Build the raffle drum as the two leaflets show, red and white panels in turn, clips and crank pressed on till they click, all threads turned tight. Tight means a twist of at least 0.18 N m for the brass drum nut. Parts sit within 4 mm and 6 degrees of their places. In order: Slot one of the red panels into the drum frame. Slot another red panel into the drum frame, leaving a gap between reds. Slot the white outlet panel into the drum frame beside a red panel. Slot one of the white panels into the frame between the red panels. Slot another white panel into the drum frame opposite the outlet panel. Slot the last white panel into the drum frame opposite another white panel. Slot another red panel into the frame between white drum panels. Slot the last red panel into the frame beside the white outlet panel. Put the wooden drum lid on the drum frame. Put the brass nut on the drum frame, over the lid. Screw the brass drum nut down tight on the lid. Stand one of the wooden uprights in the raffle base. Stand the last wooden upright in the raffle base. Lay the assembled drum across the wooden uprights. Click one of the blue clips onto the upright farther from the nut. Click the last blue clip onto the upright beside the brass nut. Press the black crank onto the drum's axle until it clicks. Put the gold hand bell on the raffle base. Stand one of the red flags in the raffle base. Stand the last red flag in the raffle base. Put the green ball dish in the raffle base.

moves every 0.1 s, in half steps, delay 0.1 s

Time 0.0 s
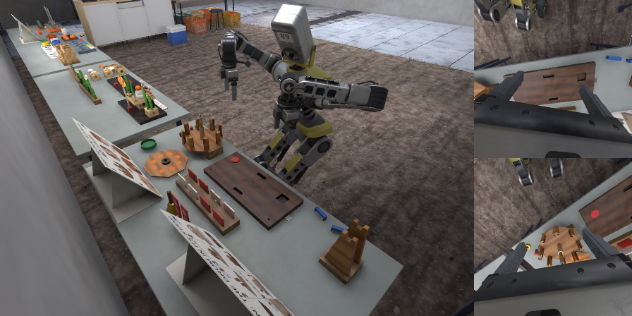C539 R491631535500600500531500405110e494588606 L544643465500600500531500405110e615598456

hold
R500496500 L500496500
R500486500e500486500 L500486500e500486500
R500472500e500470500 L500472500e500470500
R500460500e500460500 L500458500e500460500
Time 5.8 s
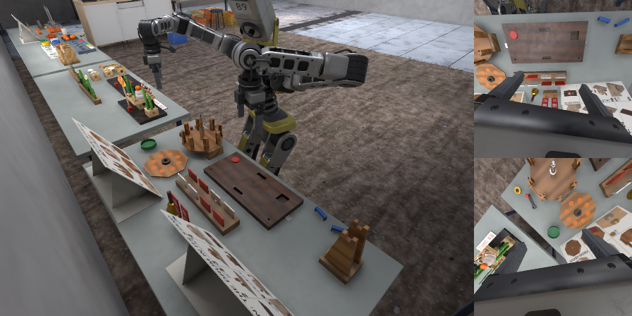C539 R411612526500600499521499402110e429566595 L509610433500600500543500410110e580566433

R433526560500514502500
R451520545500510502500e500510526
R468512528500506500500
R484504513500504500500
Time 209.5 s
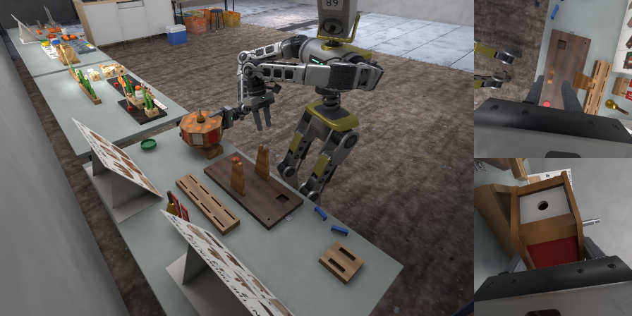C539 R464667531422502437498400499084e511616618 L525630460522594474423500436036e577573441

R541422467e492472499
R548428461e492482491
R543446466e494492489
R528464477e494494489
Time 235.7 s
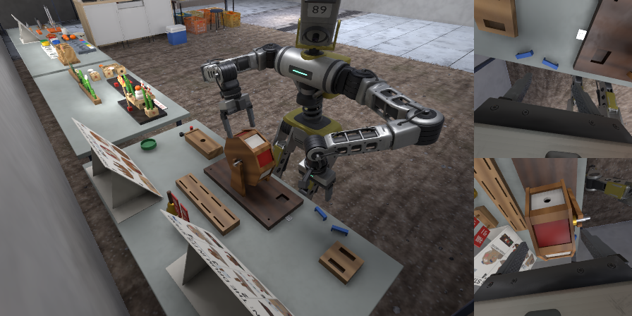C539 R503629455523593472572502569104e470602535 L570665407525596512442505581080e626594402

R459468546504442526500 L536584510514522487500
R454476551506438525500 L521560506509514492500
R452480553506436525500e493462528 L509536503
R452484553508434523500e492454534 L502516500e494502499
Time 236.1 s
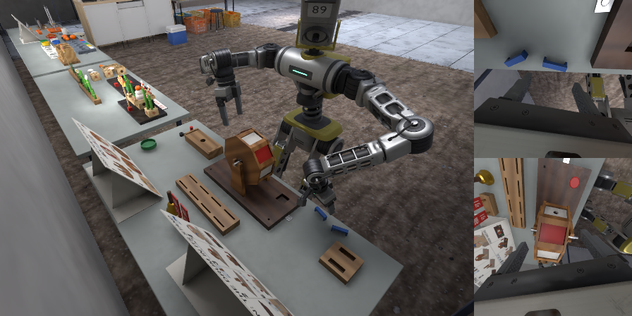C539 R494621465515597482538511592104e468596539 L579683410537591517457500590080e623600402

R452486553510434523500e494448538
R454490551511438518500e498446535
R459494548513442516500e500454535
R469494534510456510500e502464524
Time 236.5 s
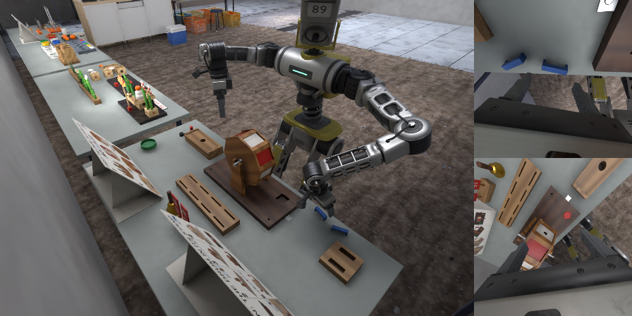C539 R484619476505600494490506599104e467585546 L579685410537591517457500591080e622601402

R481496521507472507500e502478514
R490500510503486504500
hold
hold
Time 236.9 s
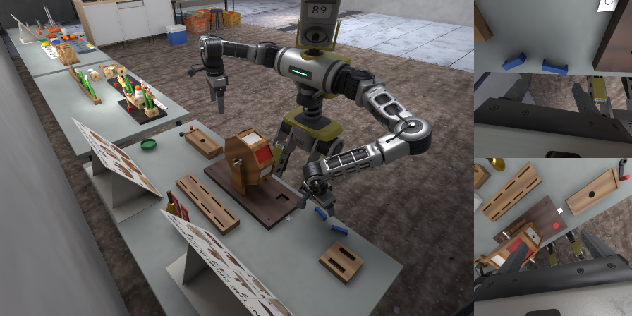C539 R479618481500600500466500594104e467580550 L579685410537591517457500590080e622601402

hold
hold
hold
hold
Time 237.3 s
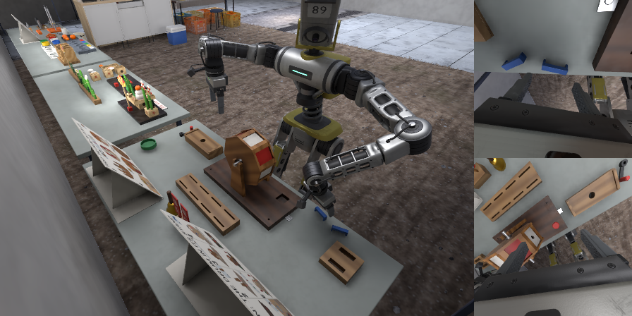C539 R479618481500600500466500594104e467580550 L579685410537591517457500590080e622601402

hold
L500520500
L500540500500502500500
L500550500
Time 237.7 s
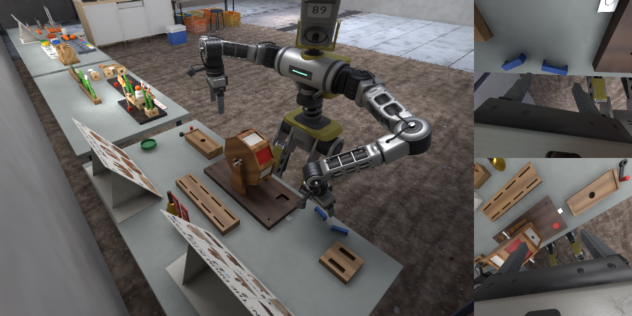C539 R479618481500600500466500594104e467580550 L579687410537591517457500590080e622601402

L500544500
L500530500
L500516498
hold
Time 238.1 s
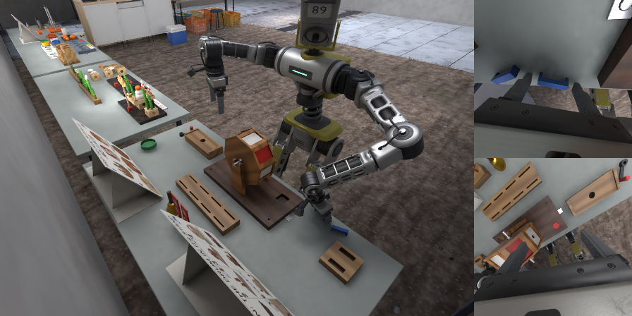C539 R479618481500600500466500594104e467580550 L579696410537591517458500591080e619605402

L500502500
L500500500500500500460
L500500500500500500460
L500500500500500500460
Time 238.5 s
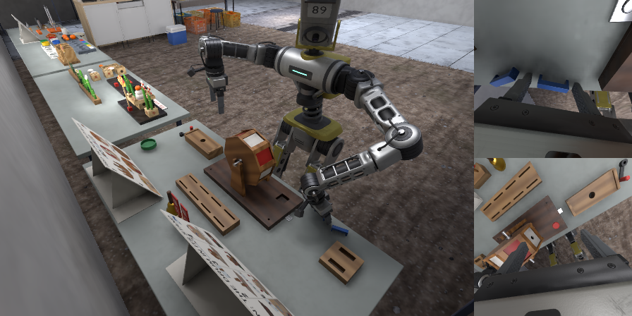C539 R479618481500600500466500594104e467580550 L579697410537591517458500591078e618606402

L500500500500500500460
L500500500500500500490
L500500500500500500490
L500500500500500500490
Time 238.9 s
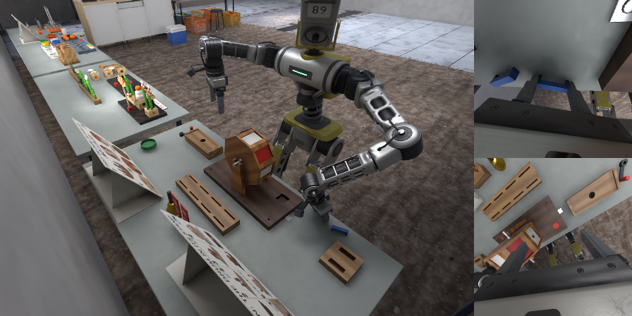C539 R479618481500600500466500594104e467580550 L579697410537591517458500591055e618606402

hold
hold
hold
hold
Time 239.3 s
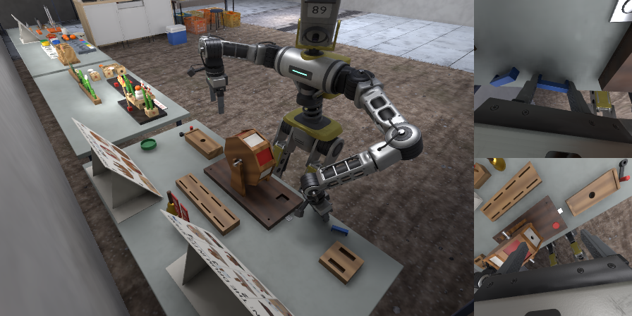C539 R479618481500600500466500594104e467580550 L579697410537591517458500591055e618606402

L494478489
L486452476500498500500
L472432458500496500500e491470495
L462424446500494500500
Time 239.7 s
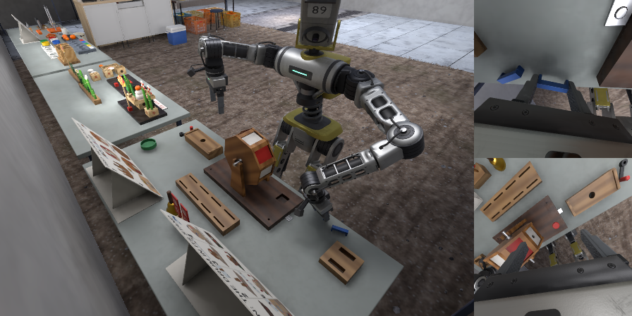C539 R479618481500600500466500594104e467580550 L578692407537592517458500591055e619604402

L447418442500494500500
L438418448500494500500
L429420455500494500500
L421424465500494500500
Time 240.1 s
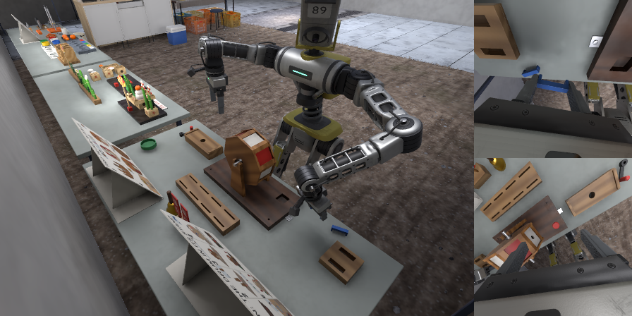C539 R479618481500600500466500594104e467580550 L567675395536592519454500589055e613598401

L412428475500494500500
L408432485500492500500e411474513
L404436498500494500500
R500500500 L400440509498494500500
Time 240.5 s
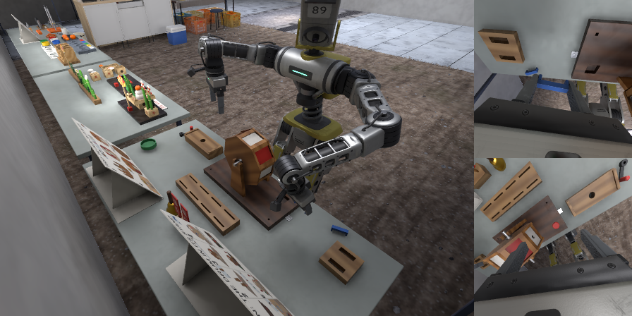C539 R479618481500600500466500594104e467580550 L549659389535591521449499586055e596593402

L398448520498494500500
L400454531500492500500
L405460547500492500500
L411466562498494500500
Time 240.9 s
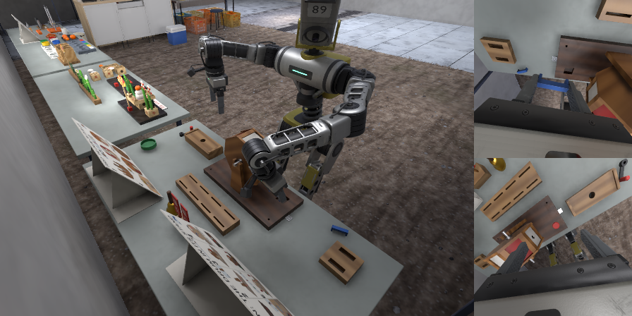C539 R479618481500600500466500594104e467580550 L527647393533592523445500583055e575591410

L420472577500494500500
L428480588500492500500e442492551
L437488596500492500500e457492542
L444496601500494500500e466494538
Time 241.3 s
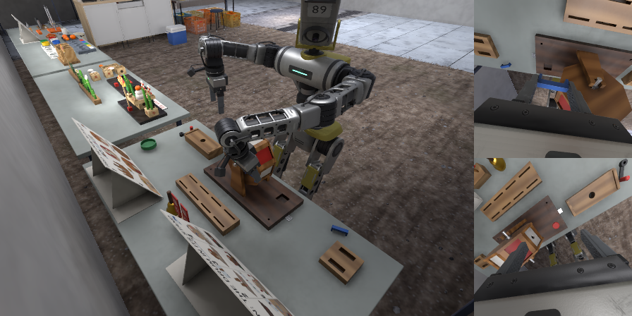C539 R479618481500600500466500594104e467580550 L509641409532591524441500580055e559589421

L459506602500494500500
L474514598500494500500
L491524577502494500500
L501528553
